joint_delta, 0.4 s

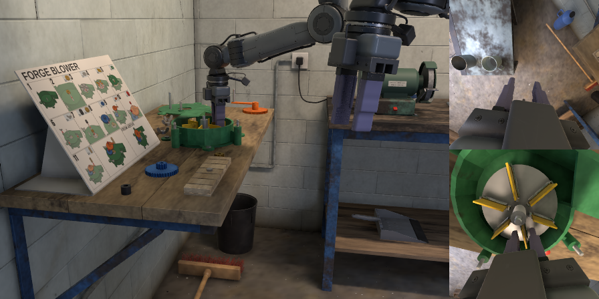R joints -7 -6 52 88 -9 -79 -44, 241 -506 897, 0 0 -100, 1 -100 0, 24. L joints -34 7 -7 134 11 -93 4, 260 242 1072, 12 1 -99, 9 -100 0, 39. Torso joints 701. Base. Camera 631 791 1217, -29 -91 -29, -95 30 0

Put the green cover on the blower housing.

R506491511551508452515500 B500500500
